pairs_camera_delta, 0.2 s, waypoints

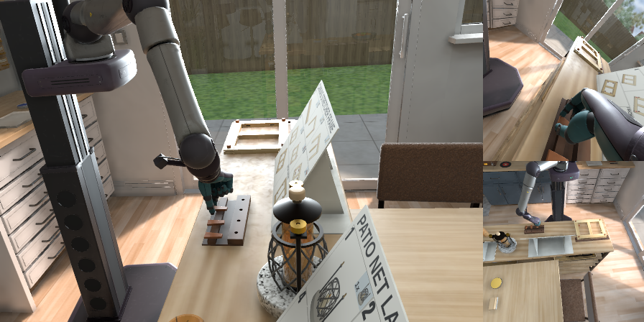R -74 119 1010, 7 91 41, 17 -42 89, 5, tips 15 33 124, 15 62 125, 6 44 70, -10 40 62, -21 40 56. Base. Camera 552, -7 -90 -42

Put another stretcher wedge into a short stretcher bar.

position x=-1 y=-9 z=-4 rotation rx=+0.5 ry=+0.2 rz=-0.4 grip=-5 thumb thumb_x=+1 thumb_y=+13 thumb_z=-4 index index_x=+2 index_y=-13 index_z=-4 middle middle_x=+0 middle_y=+0 middle_z=-2 ring ring_x=+0 ring_y=+0 ring_z=-2 little little_x=+0 little_y=+1 little_z=-2 | base forward=+0 left=+1 turn_left=+0.0
